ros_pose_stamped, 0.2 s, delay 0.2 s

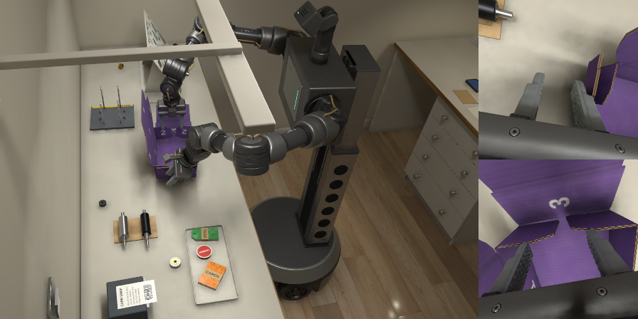R 590 -102 85, 2 -1 -100, -100 -4 -2, 68. L 609 227 109, 48 -18 -86, 1 -98 21, 35. Base. Camera 611 1418 1341, -15 -71 -69, -99 14 7
right_pose: {position: {x: 0.5895, y: -0.1019, z: 0.0853}, orientation: {x: -0.721, y: 0.693, z: -0.008, w: 0.003}}
right_gripper: {position: 0.0682}
left_pose: {position: {x: 0.6088, y: 0.2265, z: 0.1085}, orientation: {x: 0.964, y: 0.028, z: 0.245, w: 0.101}}
left_gripper: {position: 0.0349}
base: {forward: 0.0000, left: 0.0000, turn_left: 0.000}

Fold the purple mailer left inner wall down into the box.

right_pose: {position: {x: 0.5896, y: -0.1026, z: 0.0673}, orientation: {x: -0.721, y: 0.693, z: 0.000, w: -0.001}}
right_gripper: {position: 0.0698}
left_pose: {position: {x: 0.6126, y: 0.1873, z: 0.1290}, orientation: {x: 0.964, y: 0.028, z: 0.244, w: 0.100}}
left_gripper: {position: 0.0701}
base: {forward: 0.0001, left: 0.0000, turn_left: 0.000}
